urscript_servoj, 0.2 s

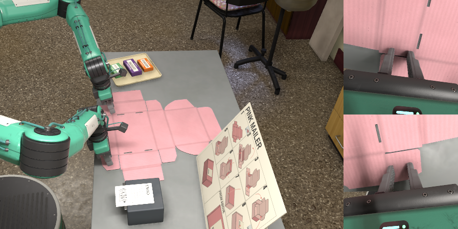R joints 101 40 -125 117 70 -58 81, 529 -186 817, 22 1 -98, 4 -100 0, 26. L joints 84 31 -103 107 66 -74 84, 563 89 817, 23 0 -97, 3 -100 0, 26. Torso joints 594. Base. Camera 513 -1128 1847, 18 73 -66, 98 -20 5
servoj([1.7604, 0.7035, -2.1891, 2.0467, 1.2161, -1.0161, 1.4174]) # right
rq_move(194) # right
servoj([1.4621, 0.5331, -1.7947, 1.8742, 1.1554, -1.2992, 1.4635]) # left
rq_move(195) # left
set_torso([0.594])
set_base([0.000, 0.000, 0.0000])

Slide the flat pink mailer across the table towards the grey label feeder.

servoj([1.7813, 0.7042, -2.1819, 2.0524, 1.2620, -1.0319, 1.3703]) # right
rq_move(187) # right
servoj([1.4741, 0.5380, -1.7737, 1.8764, 1.1943, -1.3185, 1.4722]) # left
rq_move(188) # left
